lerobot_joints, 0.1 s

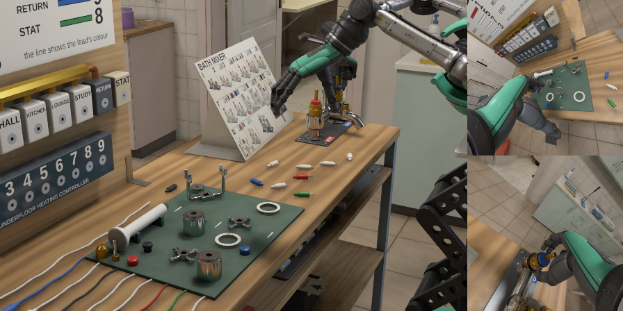R joints 113 33 -117 95 83 -104 147, 505 -220 117, 0 -1 -100, 1 -100 1, 46, tips 14 16 124, 24 77 125, 6 77 125, -10 40 65, -22 40 59. L joints 101 121 -68 130 83 -82 36, 312 494 273, 1 0 -100, -88 -47 -1, 96, tips 15 12 123, 21 -106 124, 4 -106 125, -13 -107 122, -28 -104 102. Torso joints 269. Base. Camera -166 1637 648, 46 -81 -36, -87 -49 0
{"right_j1.pos": 113.0, "right_j2.pos": 33.2, "right_j3.pos": -116.6, "right_j4.pos": 95.0, "right_j5.pos": 82.7, "right_j6.pos": -104.0, "right_j7.pos": 146.5, "right_grip.pos": 48, "right_thumb_x.pos": 14.4, "right_thumb_y.pos": 16.4, "right_thumb_z.pos": 124.3, "right_index_x.pos": 23.9, "right_index_y.pos": 77.3, "right_index_z.pos": 124.9, "right_middle_x.pos": 6.1, "right_middle_y.pos": 77.4, "right_middle_z.pos": 125.5, "right_ring_x.pos": -9.9, "right_ring_y.pos": 39.7, "right_ring_z.pos": 64.8, "right_little_x.pos": -21.8, "right_little_y.pos": 39.8, "right_little_z.pos": 58.9, "left_j1.pos": 100.6, "left_j2.pos": 121.4, "left_j3.pos": -67.9, "left_j4.pos": 129.5, "left_j5.pos": 82.9, "left_j6.pos": -81.5, "left_j7.pos": 36.3, "left_grip.pos": 100, "left_thumb_x.pos": 15.0, "left_thumb_y.pos": 12.0, "left_thumb_z.pos": 123.1, "left_index_x.pos": 21.1, "left_index_y.pos": -105.7, "left_index_z.pos": 124.2, "left_middle_x.pos": 4.0, "left_middle_y.pos": -106.2, "left_middle_z.pos": 125.3, "left_ring_x.pos": -12.5, "left_ring_y.pos": -106.9, "left_ring_z.pos": 121.5, "left_little_x.pos": -28.1, "left_little_y.pos": -104.4, "left_little_z.pos": 102.2, "t1.pos": 269.0, "forward.pos": 0.0, "left.pos": 0.0, "turn_left.pos": 0.0}

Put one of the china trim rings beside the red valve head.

{"right_j1.pos": 114.2, "right_j2.pos": 35.1, "right_j3.pos": -117.0, "right_j4.pos": 98.8, "right_j5.pos": 79.4, "right_j6.pos": -101.9, "right_j7.pos": 141.3, "right_grip.pos": 48, "right_thumb_x.pos": 14.2, "right_thumb_y.pos": 16.1, "right_thumb_z.pos": 123.9, "right_index_x.pos": 23.9, "right_index_y.pos": 77.3, "right_index_z.pos": 124.9, "right_middle_x.pos": 6.1, "right_middle_y.pos": 77.8, "right_middle_z.pos": 125.5, "right_ring_x.pos": -10.0, "right_ring_y.pos": 39.7, "right_ring_z.pos": 65.4, "right_little_x.pos": -20.8, "right_little_y.pos": 38.8, "right_little_z.pos": 59.7, "left_j1.pos": 100.6, "left_j2.pos": 121.4, "left_j3.pos": -67.9, "left_j4.pos": 129.5, "left_j5.pos": 82.9, "left_j6.pos": -81.5, "left_j7.pos": 36.3, "left_grip.pos": 100, "left_thumb_x.pos": 15.0, "left_thumb_y.pos": 12.0, "left_thumb_z.pos": 123.1, "left_index_x.pos": 21.1, "left_index_y.pos": -105.6, "left_index_z.pos": 124.2, "left_middle_x.pos": 4.0, "left_middle_y.pos": -106.2, "left_middle_z.pos": 125.3, "left_ring_x.pos": -12.5, "left_ring_y.pos": -106.9, "left_ring_z.pos": 121.5, "left_little_x.pos": -28.1, "left_little_y.pos": -104.4, "left_little_z.pos": 102.2, "t1.pos": 268.9, "forward.pos": 0.0, "left.pos": 0.0, "turn_left.pos": 0.0}
